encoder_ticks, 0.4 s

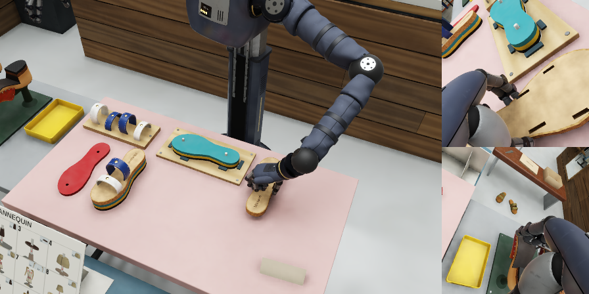R joints 3 109 11 116 95 -61 32, 470 -391 1204, 0 0 -100, 100 0 0, 96, tips 15 -12 123, 21 106 124, 4 106 125, -13 107 122, -28 104 102. L joints 31 78 -58 86 123 -57 -91, 409 422 850, 0 -1 -100, -23 97 -1, 52, tips 15 -14 125, 23 -82 125, 7 -78 125, -9 -40 59, -19 -35 60. Torso joints 756. Base. Camera 1164 813 1919, -55 -41 -73, -60 80 1
2084,3294,2172,3367,3127,1350,2416,96,15,-12,123,21,106,124,4,106,125,-13,107,122,-28,104,102,2399,2933,1388,3029,3448,1404,1008,52,15,-14,125,23,-82,125,7,-78,125,-9,-40,59,-19,-35,60,756,0,0,2048

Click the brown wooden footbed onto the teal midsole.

2082,3295,2173,3366,3128,1351,2416,96,15,-12,123,21,106,124,4,106,125,-13,107,122,-28,104,102,2407,3054,1408,3253,3389,1554,1322,37,20,-64,104,22,-54,119,5,-50,115,-10,-40,59,-18,-35,60,756,0,0,2048
